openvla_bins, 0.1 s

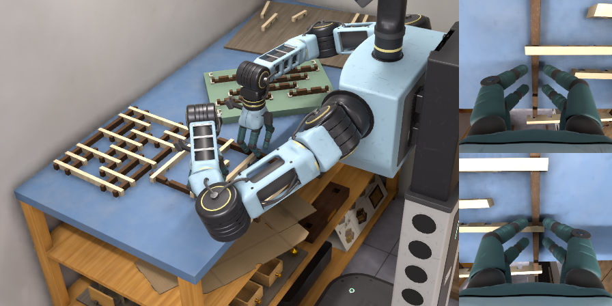R 72 -17 1811, 5 80 60, 58 -51 64, 21, tips 19 -19 131, 19 19 131, -19 19 131, -19 -19 131. L -52 95 1671, 6 80 60, 56 -52 64, 22, tips 19 19 131, 19 -19 131, -19 -19 131, -19 19 131. Base. Camera 1911, -6 -80 -60

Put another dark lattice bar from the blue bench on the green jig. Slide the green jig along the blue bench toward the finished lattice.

128 131 130 128 128 128 48 128 128 128 128 128 128 128 128 128 128 128 128 128 130 130 128 129 128 50 128 128 128 128 128 128 128 128 128 128 128 128 128 128 128
